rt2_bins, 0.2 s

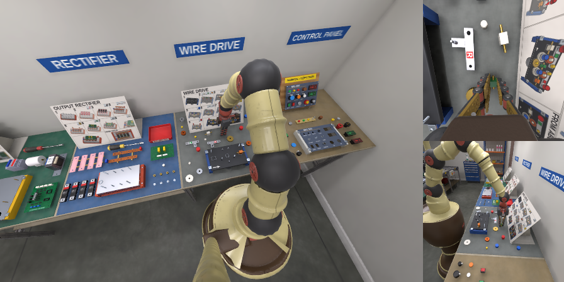R 585 -34 879, 0 0 -100, 100 4 0, 15. Base. Camera 45 176 1727, 49 -12 -86, -23 -97 0

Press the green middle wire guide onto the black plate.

0 117 129 147 128 127 127 239 128 128 128
